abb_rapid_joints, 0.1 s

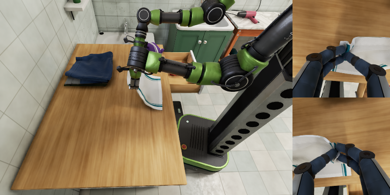R joints -16 27 62 41 -80 82, 633 17 998, 20 7 -98, 27 -96 -1, 0, tips 0 -16 144, 12 -2 145, -12 -1 144. L joints 7 10 88 38 -84 101, 570 217 999, 10 3 -99, 34 -94 0, 0, tips 0 13 144, 12 0 145, -12 -1 146. Torso joints 833. Base. Camera 380 705 1564, 15 -60 -78, -96 -28 3
T_ROB_R: MoveAbsJ [-16.4,27.1,62.3,41.3,-79.7,82.1], vmax, fine, tool0;
T_ROB_R: g_MoveTo 0.0;
T_ROB_R: Set_thumb [0.0,-16.4,144.0];
T_ROB_R: Set_index [11.5,-1.7,145.0];
T_ROB_R: Set_middle [-11.5,-1.3,144.0];
T_ROB_L: MoveAbsJ [7.1,9.7,88.4,38.0,-83.6,101.0], vmax, fine, tool0;
T_ROB_L: g_MoveTo 0.0;
T_ROB_L: Set_thumb [0.0,12.5,144.0];
T_ROB_L: Set_index [11.5,-0.5,145.5];
T_ROB_L: Set_middle [-11.5,-0.7,146.3];
Set_torso [833.4];
Set_base [0.0,0.0,0.0];

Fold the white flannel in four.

T_ROB_R: MoveAbsJ [-16.4,28.1,63.8,41.0,-81.7,83.8], vmax, fine, tool0;
T_ROB_R: Set_thumb [0.0,3.4,134.7];
T_ROB_R: Set_index [11.5,-16.2,137.0];
T_ROB_R: Set_middle [-11.5,-13.1,137.5];
T_ROB_L: MoveAbsJ [7.2,10.9,89.8,37.9,-85.9,102.6], vmax, fine, tool0;
T_ROB_L: g_MoveTo 0.2;
T_ROB_L: Set_thumb [0.0,-8.1,133.4];
T_ROB_L: Set_index [11.5,14.6,137.1];
T_ROB_L: Set_middle [-11.5,17.3,136.5];
Set_base [-0.2,-0.1,0.0];
